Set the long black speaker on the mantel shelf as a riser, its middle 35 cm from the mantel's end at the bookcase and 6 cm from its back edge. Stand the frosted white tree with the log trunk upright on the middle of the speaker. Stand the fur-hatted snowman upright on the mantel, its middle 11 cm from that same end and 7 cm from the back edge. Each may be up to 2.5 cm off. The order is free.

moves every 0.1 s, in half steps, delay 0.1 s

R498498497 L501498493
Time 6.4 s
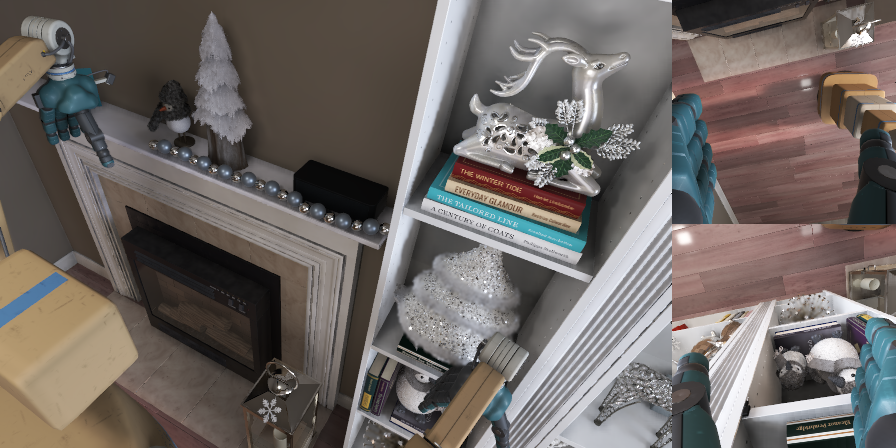C541 R601749366500600500422500563157t500404681i543593684m514593684r486593684l457593684e545712311 L355652488500600500577500436156t500597680i543407683m514407683r486407683l457407683e341614410

R497496490503500498500
R491496480509500495500
R482494464516500491500
R473490453522496490500
R465482458523488487500
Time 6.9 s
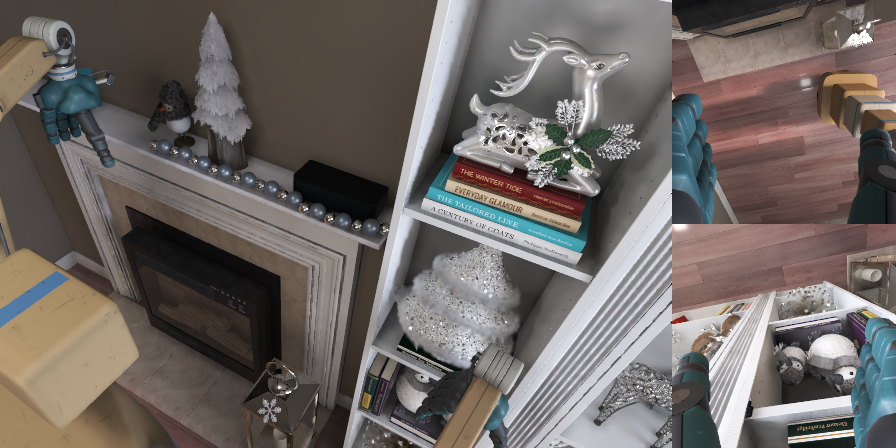C541 R598748360507599510422499562157t500404681i543593684m514593684r486593684l457593684e545718295 L355652488500600500577500436156t500597680i543407683m514407683r486407683l457407683e341614410

R458474475520478486500
R455468493514470485500
R455466505510466485500
R454466512508466486500
R451466511507466487500
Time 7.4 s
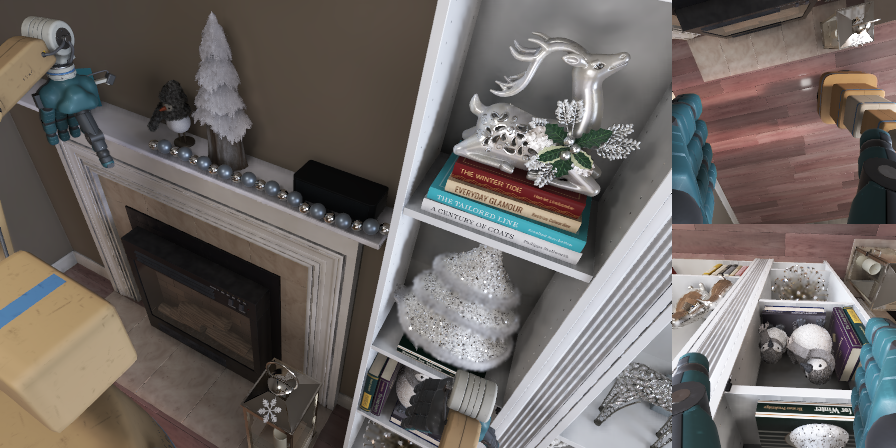C541 R586741359516595526408505539157t500404681i543593684m514593684r486593684l457593684e544720277 L355652488500600500577500436156t500597680i543407683m514407683r486407683l457407683e342614410

R450464510506466485500 L497496495
R451466507506466485500
R452464509507466484500
R451464511507466484500
R452464513507468484500
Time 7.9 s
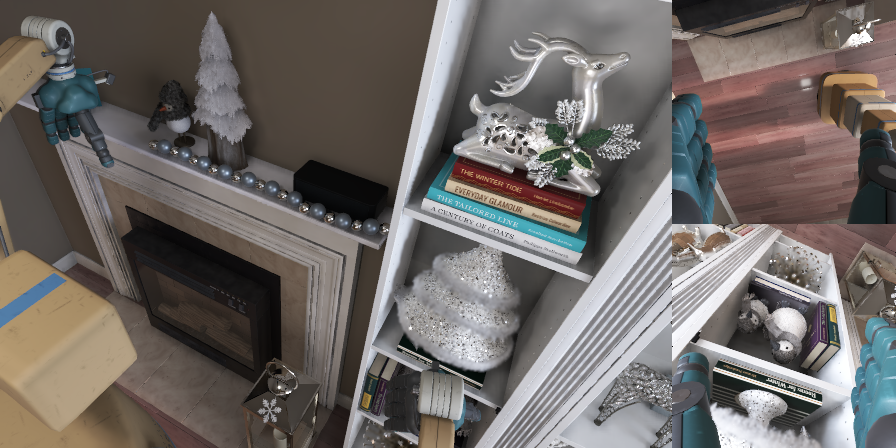C541 R573732363521590537402519509157t500404681i543593684m514593684r486593684l457593684e544718271 L355652488500600500577500436156t500597680i543407683m514407683r486407683l457407683e342614410

R453464515507468484500
R453462515506468483500
R453460515508468482500
R453460515509468483500
R452460516509468483500
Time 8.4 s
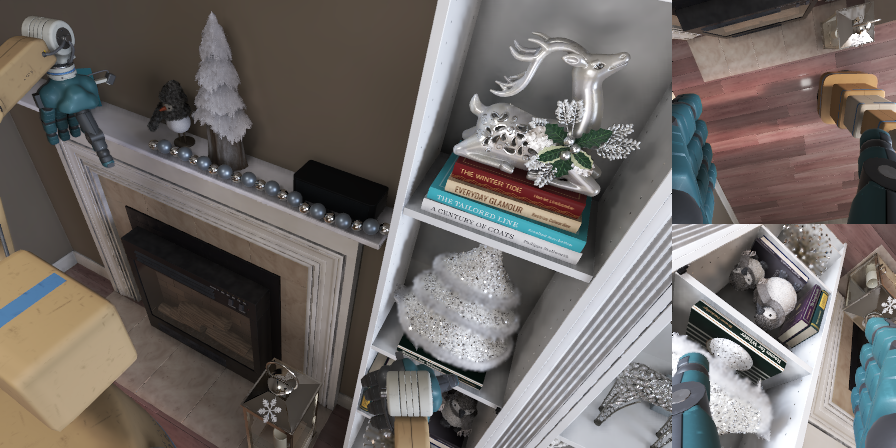C541 R560722368523584549409536482157t500404681i543593684m514593684r486593684l457593684e545714268 L355652488500600500577500436156t500597680i543407683m514407683r486407683l457407683e342614410

R453458518508468482500
R455458518508468482500
R454458519508468482500
R452458520508468482500
R453458522508468482500
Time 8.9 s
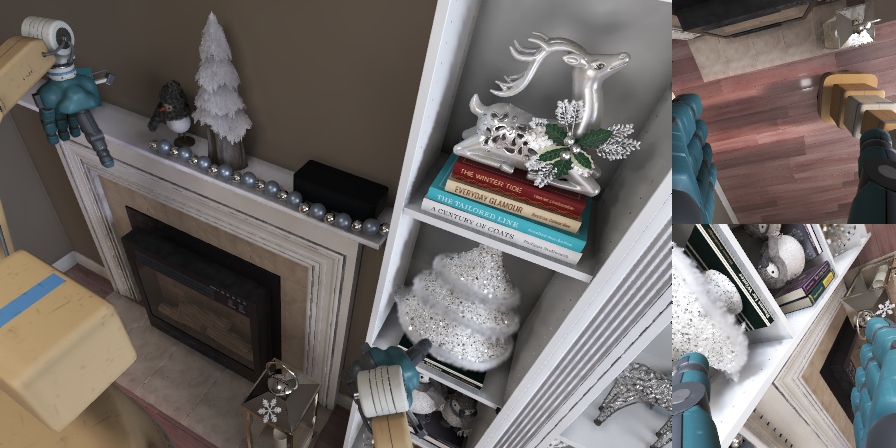C541 R546711374521576562426554459157t500404681i543593684m514593684r486593684l457593684e547712270 L355652488500600500577500436156t500597680i543407683m514407683r486407683l457407683e342614411

R454460524510468481500
R455460526510468481500
R455462526508468482500
R457464529510470481500
R458464531510470481500
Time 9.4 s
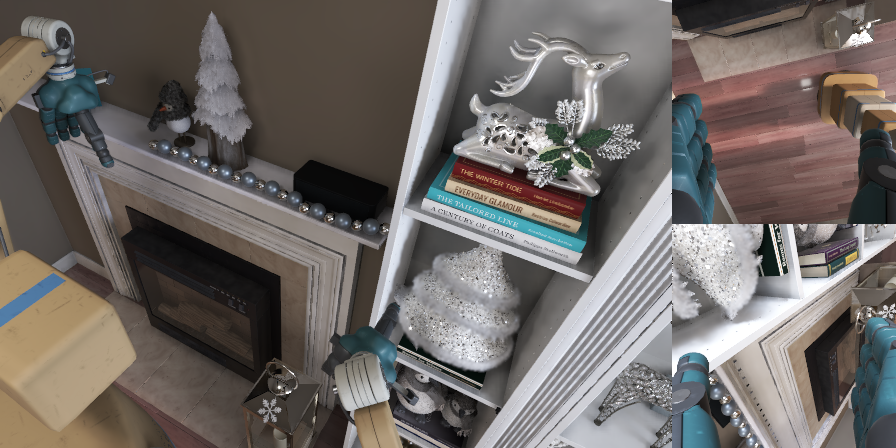C541 R534701383515567573452569446157t500404681i543593684m514593684r486593684l457593684e547714281 L355652488500600500577500436156t500597680i543407683m514407683r486407683l457407683e342614410

R459464533511470478500
R461464536511472478500
R463464540512474477500
R464464541511474475500
R465462543513476474500
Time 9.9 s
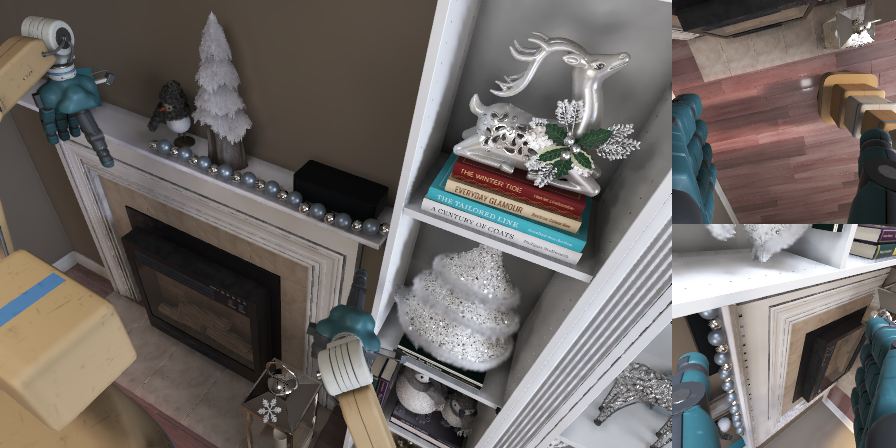C541 R523691394508558581485581444157t500404681i543593684m514593684r486593684l457593684e543721301 L355652488500600500577500436156t500597680i543407683m514407683r486407683l457407683e342614410

R467460546513478474500
R469460550512480473500
R468458553514480472500
R469456554513482470500
R472454557512484468500
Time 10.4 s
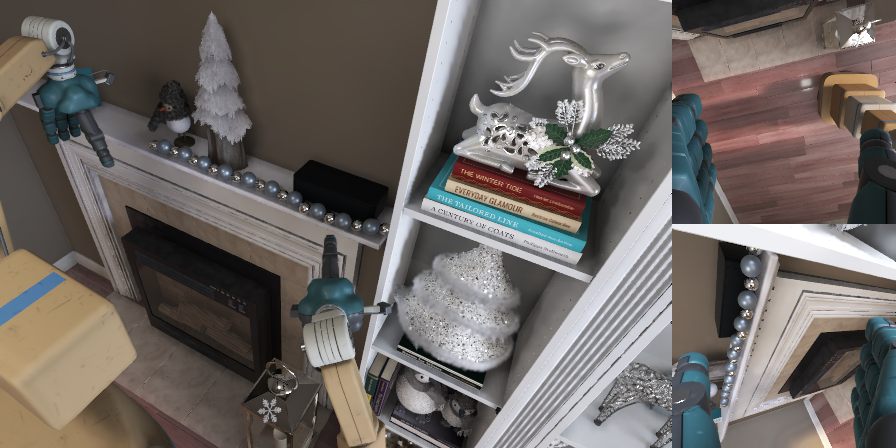C541 R514680410505546589518587454157t500404681i543593684m514593684r486593684l457593684e530726327 L355652488500600500577500437156t500597680i543407683m514407683r486407683l457407683e342614410

R474454560509484467500
R480456562507486468500
R485456563506488467500
R493458564503490464500
R499458567500490463500
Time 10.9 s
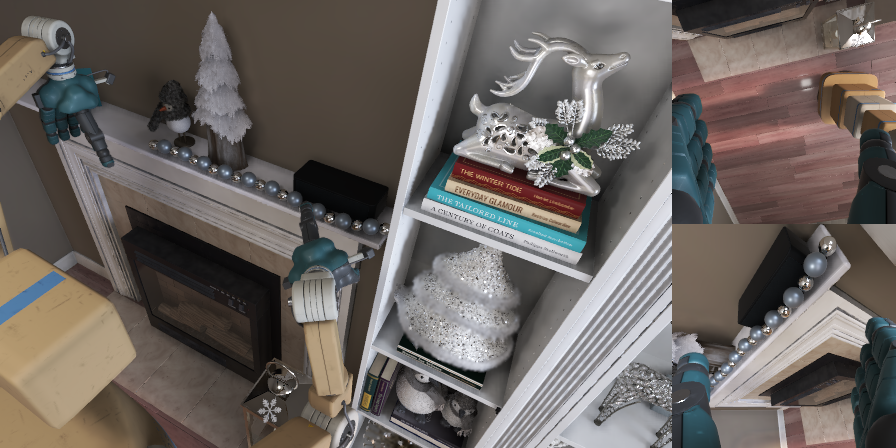C541 R508669429506540591551577463157t500404681i543593684m514593684r486593684l457593684e514722349 L355652488500600500577500437156t500597680i543407683m514407683r486407683l457407683e341613410

R506460568499490466500
R514460570497490467500
R523458577496488465500
R532456581496488465500
R540454583496490468500
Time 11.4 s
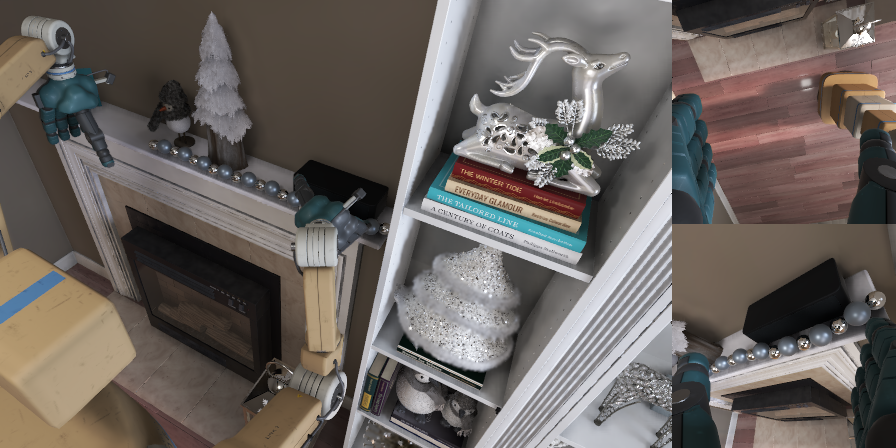C541 R512659451508542590578554468157t500404681i543593684m514593684r486593684l457593684e510707359 L355652488500600500577500436156t500597680i543407683m514407683r486407683l457407683e341613410

R545452585498490471500
R550450584500490472500
R552452581503490473500 L500498491
R556454579504492475500
R557458573505494476500
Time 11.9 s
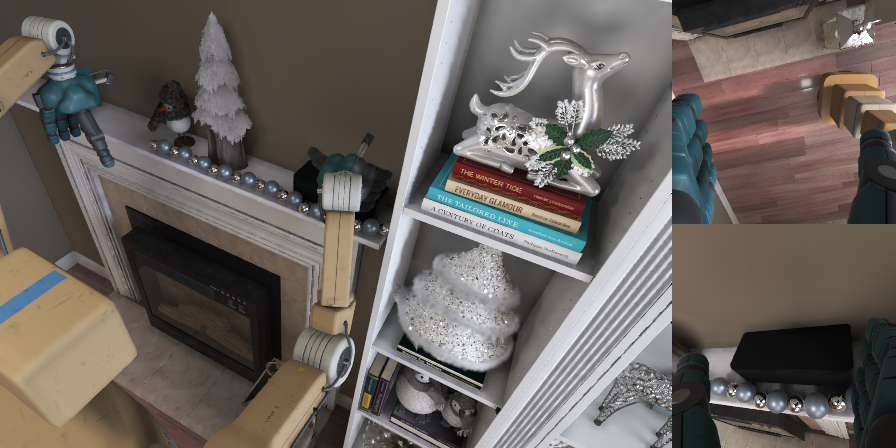C541 R524647475509542590592530476157t500404681i543593684m514593684r486593684l457593684e512684364 L355652488500600500577500436156t500597680i543407683m514407683r486407683l457407683e341613410

R557462564505496476500
R546472545505498481500
R533480525507500487500
R521488509506502494500
hold
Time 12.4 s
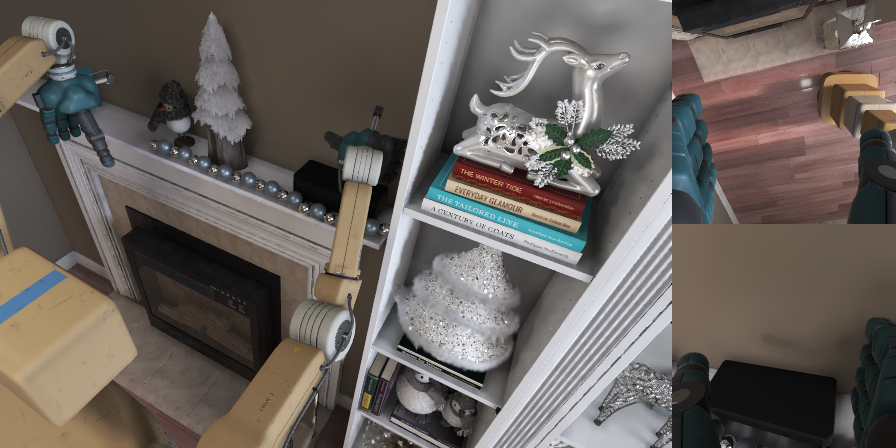C541 R534642488512539591597516480157t500404681i543593684m514593684r486593684l457593684e510670366 L355652488500600500577500436156t500597680i543407683m514407683r486407683l457407683e341613409

R507494492
R504496491502502499500
hold
hold
R500502496 L501504493
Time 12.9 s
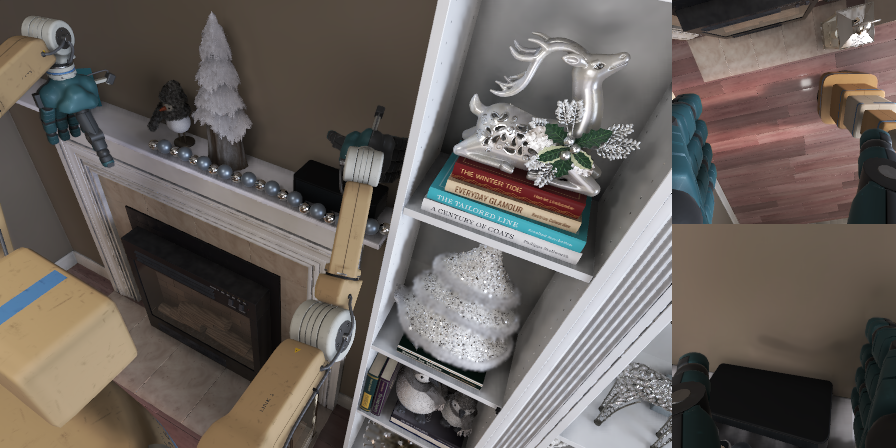C541 R535641488513538592597516479157t500404681i543593684m514593684r486593684l457593684e510670365 L355652488500600500577500436156t500597680i543407683m514407683r486407683l457407683e341613410

R500516496e493506504 L501516493e516520512
R499534494e495524503 L500532491e514538513
R499548494e495538503 L500546491e511548512
R500546496e495538503 L501548493e510548510
R500540496e495534503 L499542494e513546511
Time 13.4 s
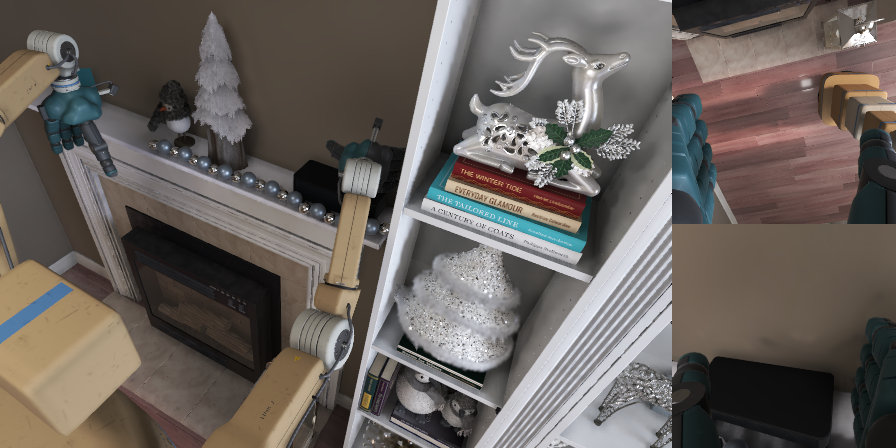C541 R535652488513538592597516479157t500404681i543593684m514593684r486593684l457593684e510680366 L355662488500600500577500436156t500597680i543407683m514407683r486407683l457407683e340622409

R501534493e495528503 L500536491e516542512
R500526491e495520503 L500528491e521540513
Re493504504 L500512491e526528513
hold
hold
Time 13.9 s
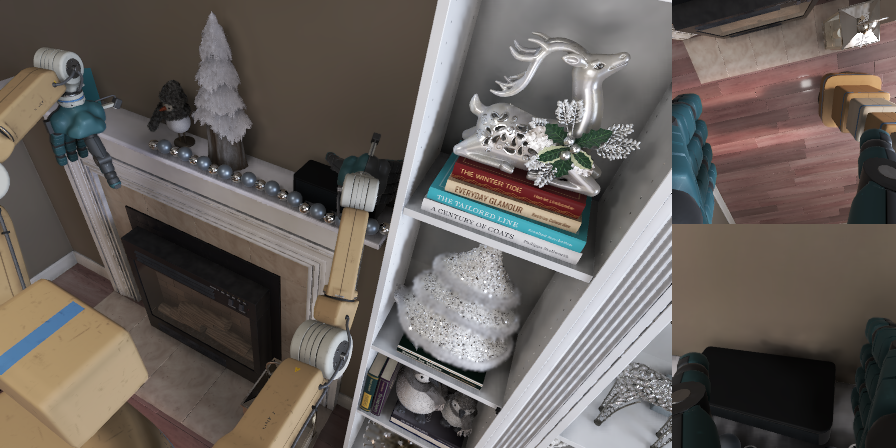C541 R535657488513538592597516480157t500404681i543593684m514593684r486593684l457593684e510687366 L355668488500600500577500436156t500597680i543407683m514407683r486407683l457407683e341630410

hold
hold
R496504498492500502500
R493510499486498503500
R491526496488498502500
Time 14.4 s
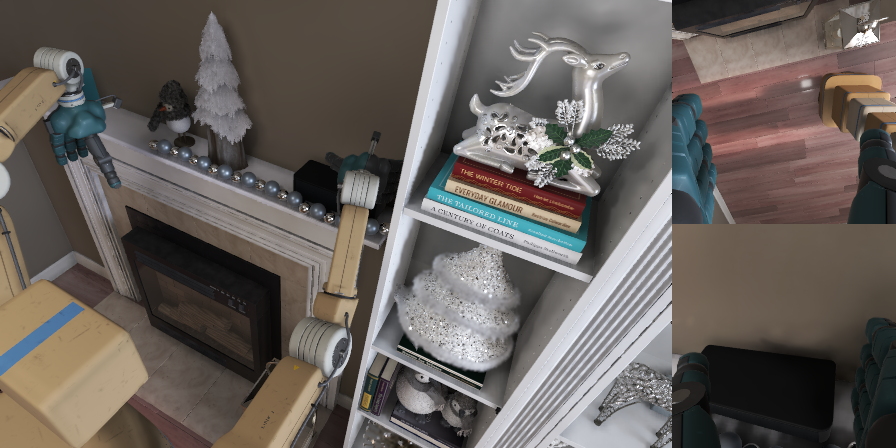C541 R534659489512543590597516479157t500404681i543593684m514593684r486593684l457593684e509682366 L355668488500600500577500436156t500597680i543407683m514407683r486407683l457407683e341630410

R494548494490500503500
R494556497
R487550501503502505500
R469526511510502513500
R452500520514504520500
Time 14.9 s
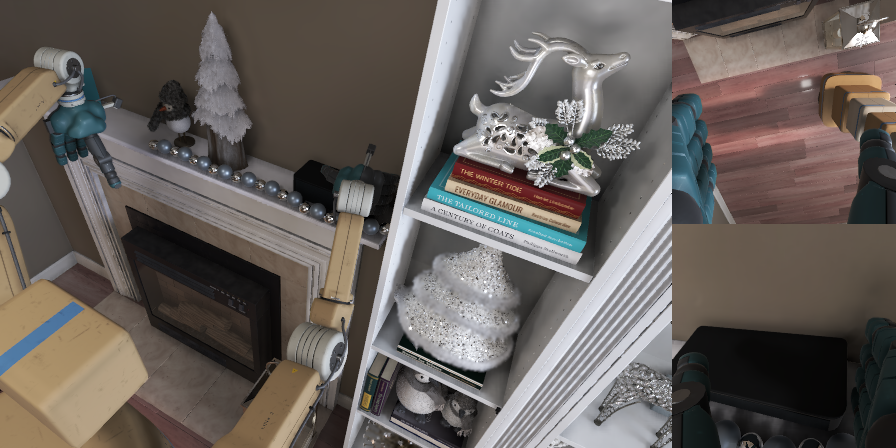C541 R531671491511544589595521478157t500404681i543594683m514594683r486594683l457594683e508693367 L355668488500600500577500436156t500597680i543407683m514407683r486407683l457407683e341630410

R442482524516504523500
R425482531515502526500
R416482538519502529500l500493503
R412482543520502530500l500491504
R415482541521500529500l500489505
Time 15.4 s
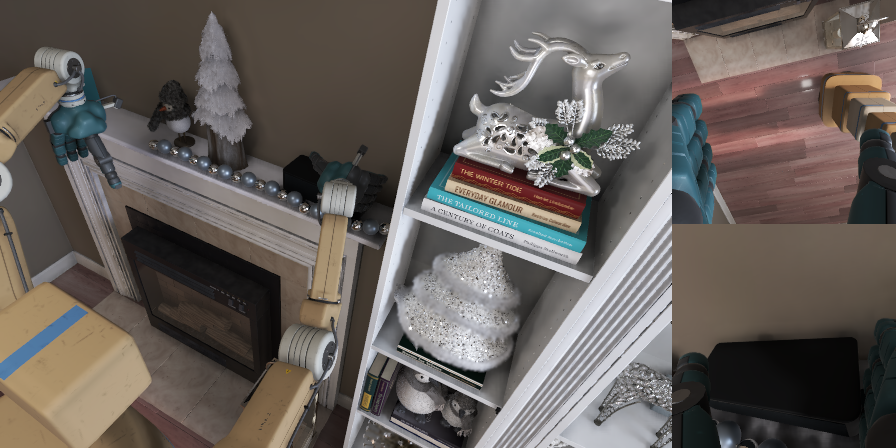C541 R519667497509536593588540476157t500404681i543600680m514600680r486600680l457601680e501694370 L355668487500600500577501437156t500597680i543407683m514407683r486407683l457407683e340630410

R418482537522500531500l500487505
R432482529521502529500l500486506 L502498495
R436482525518500529500l500485506
R446484519517500522500l500483507 L498498492
R459486512514500517500l500483507
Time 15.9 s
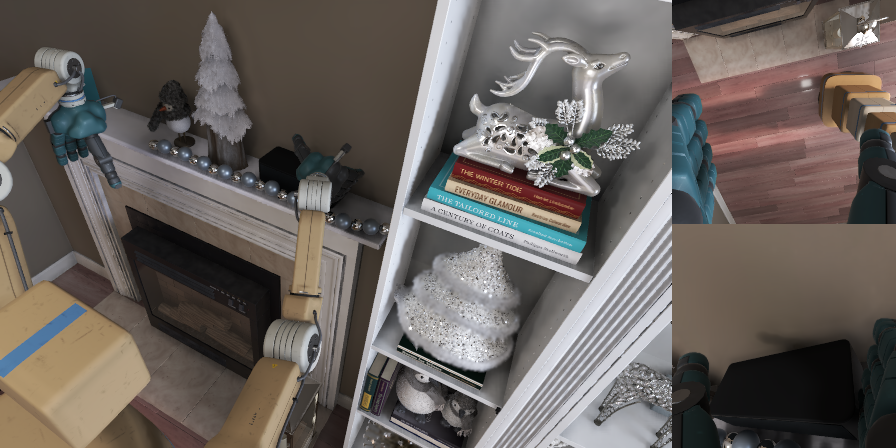C541 R505664505507526596579557478157t500404681i543598681m514598681r486598681l457598681e493695373 L355668488500600500577500437156t500597680i543407683m514407683r486407683l457407683e341630410

R472488507511498515500l500483507
Rl500482507
R491490496l500482506
Rl500482506
hold
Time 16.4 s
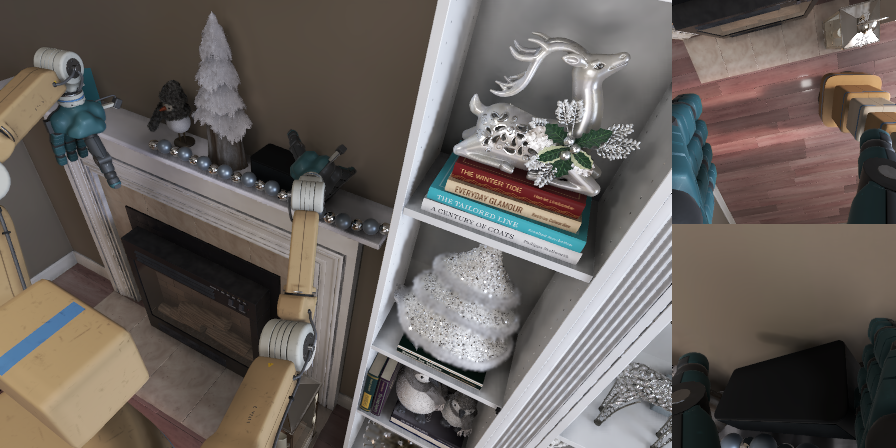C541 R503664506506524597576562480157t500404681i543594683m514594683r486594683l457594683e493696373 L355668488500600500577500436156t500597680i543407683m514407683r486407683l457407683e341630410

Rl500483506
L498498492
hold
Rl500484505
hold
hold
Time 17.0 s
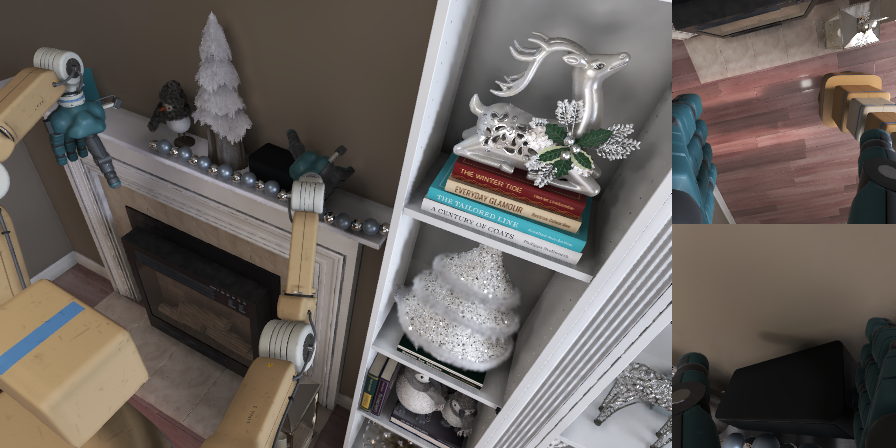C541 R502664506505524597576563481157t500404681i543593684m514593684r486593684l457593684e493697373 L355668488500600500577500436156t500597680i543407683m514407683r486407683l457407683e340630410

hold
Rl500485505
R499488494
R507482487
R513470479
R513446470l500487504
R507426459l500499501
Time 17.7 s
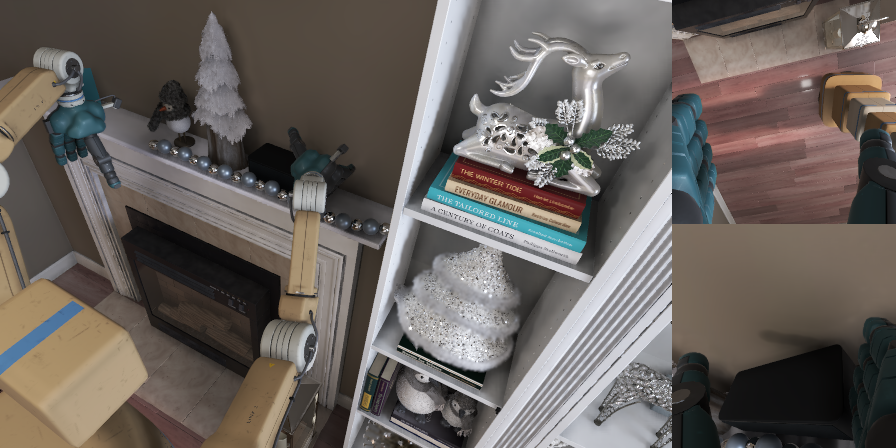C541 R504660504505523597575563482157t500404681i543590685m514590685r486590685l457590685e495695373 L355668488500600500577500436156t500597680i543407683m514407683r486407683l457407683e340630410

R503424436501498502500l500502499
R500440415503496505500l500502499
R503462400506496506500l500502499
R503478392507496508500
R504488390507494508500 L501498493
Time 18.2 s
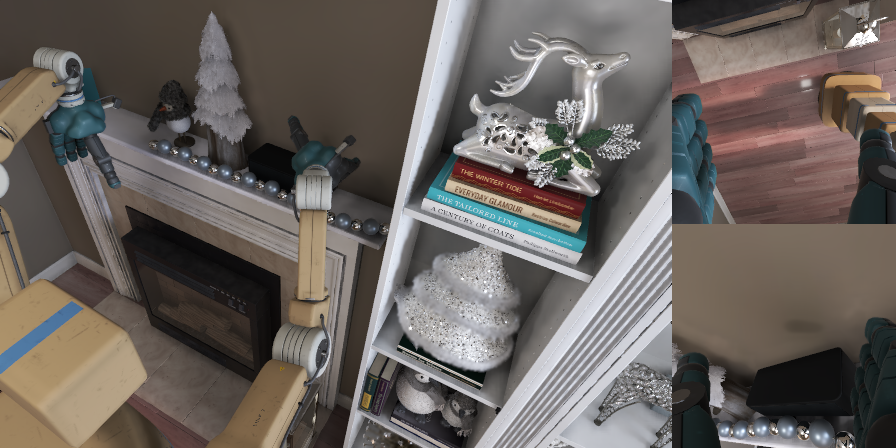C541 R504645483502520598573566485157t500404681i543593684m514593684r486593684l457593684e504701369 L355668488500600500577500436156t500597680i543407683m514407683r486407683l457407683e341630410

R503488388507494508500
R503488388507496508500
R503488388507496508500
R503488388507496508500
R502488389507496508500
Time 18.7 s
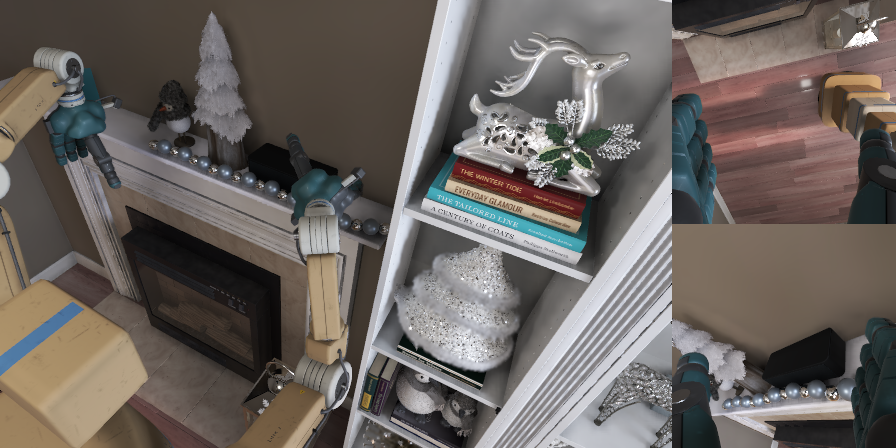C541 R505642454498512599569572492157t500404681i543593684m514593684r486593684l457593684e517712359 L355668488500600500577500436156t500597680i543407683m514407683r486407683l457407683e341630410

R501490396504496507500
R502490409503498505500
R502492435502498503500
R501494461501498502500
R501496481
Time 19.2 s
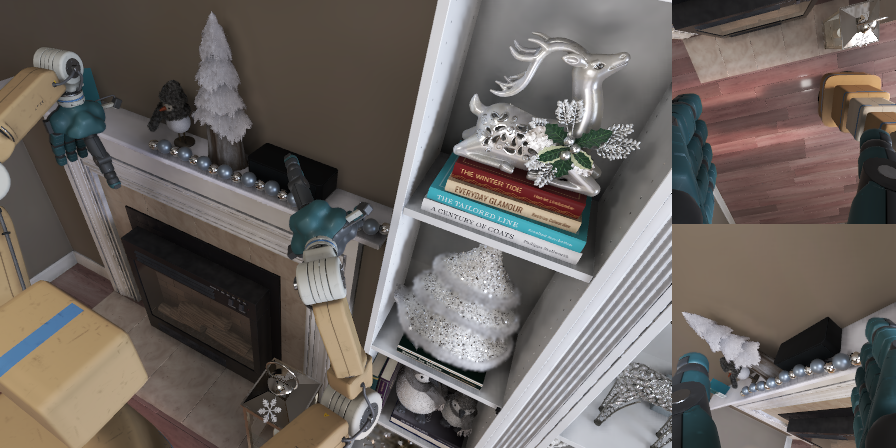C541 R505641431496508600565576496157t500404681i543593684m514593684r486593684l457593684e529712348 L355668487500600500577500437156t500597680i543407683m514407683r486407683l457407683e341630410

hold
hold
hold
hold
hold
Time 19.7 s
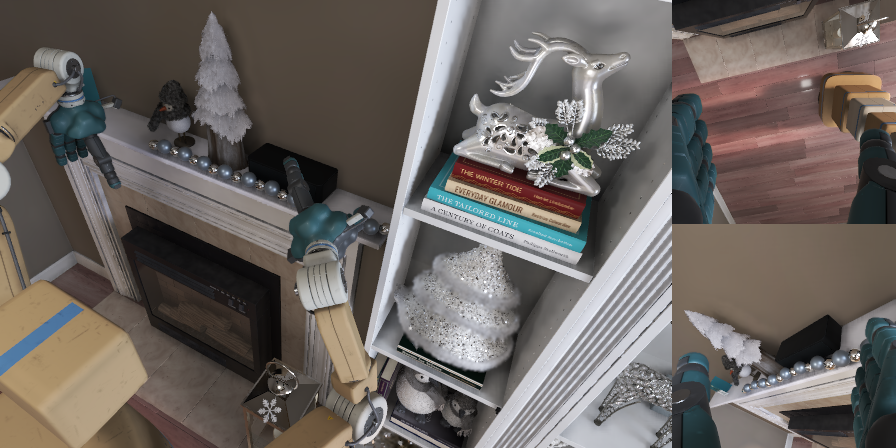C541 R505640430495508600565576497157t500404681i543593684m514593684r486593684l457593684e530712348 L355668488500600500577500436156t500597680i543407683m514407683r486407683l457407683e341630410

R501496493
R502494492
R502494492
hold
hold
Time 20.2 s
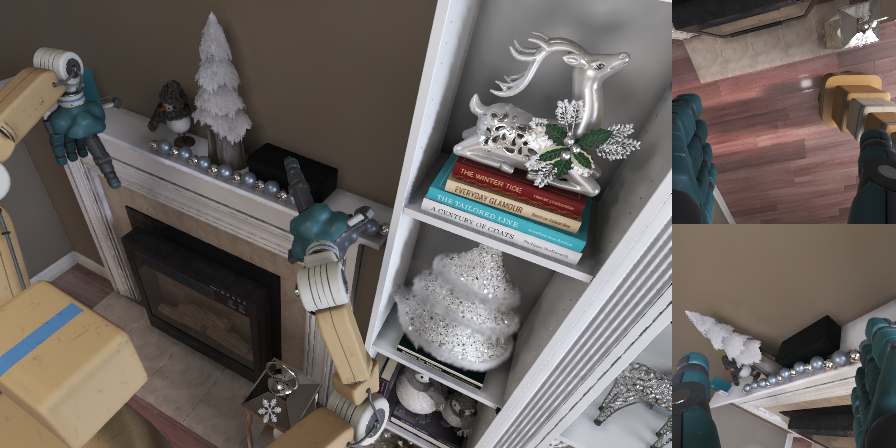C541 R506640430495508600565576497157t500404681i543593684m514593684r486593684l457593684e530712347 L355668488500600500577500436156t500597680i543407683m514407683r486407683l457407683e341630410

hold
L500498496
L500502500503498501500
L502504508507496501500
L503506514509496500500
L504510519509494500500
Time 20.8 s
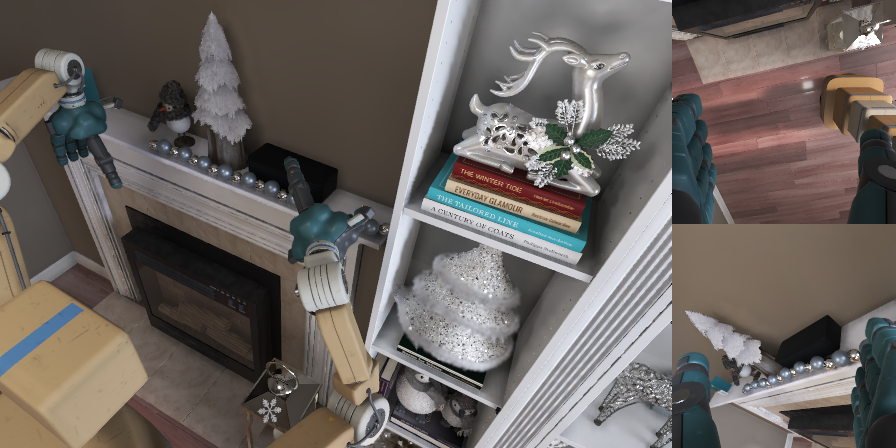C541 R505640430495508600565576497157t500404681i543593684m514593684r486593684l457593684e530712347 L355669490500600503578502438156t500597680i543407683m514407683r486407683l457407683e341630410

L505514525512492500500
L508514530515490498500
L509516536519490496500
L509516541521490497500
L511518544523488496500
